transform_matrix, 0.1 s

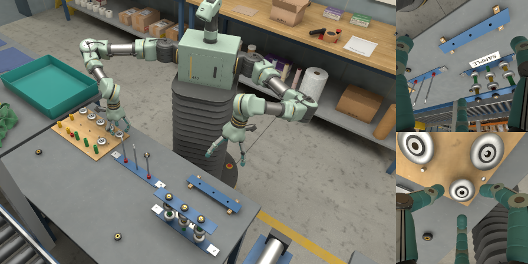R 340 -380 52, 0 0 -100, -92 39 0, 60, tips 0 -38 146, 33 19 147, -33 19 147. L 505 183 232, 13 -17 -98, 39 91 -11, 142, tips 0 82 147, 71 -41 147, -71 -41 147. Base. Camera 1323 220 1136, -70 -13 -70, -24 97 5
right matrix: -0.390 -0.921 -0.004 0.340 -0.921 0.390 0.003 -0.380 -0.001 0.005 -1.000 0.052; gripper: 0.060; thumb: 0.000 -0.038 0.146; index: 0.033 0.019 0.147; middle: -0.033 0.019 0.147
left matrix: -0.911 0.392 0.125 0.505 0.370 0.914 -0.168 0.183 -0.180 -0.107 -0.978 0.232; gripper: 0.142; thumb: 0.000 0.082 0.147; index: 0.071 -0.041 0.147; middle: -0.071 -0.041 0.147
base: 0.000 0.000 0.000

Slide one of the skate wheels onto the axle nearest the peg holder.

right matrix: -0.390 -0.921 -0.001 0.341 -0.921 0.390 0.002 -0.380 -0.002 0.001 -1.000 0.024; gripper: 0.049; thumb: 0.000 -0.034 0.146; index: 0.028 0.016 0.147; middle: -0.028 0.016 0.147
left matrix: -0.911 0.392 0.125 0.505 0.370 0.914 -0.169 0.183 -0.181 -0.108 -0.978 0.232
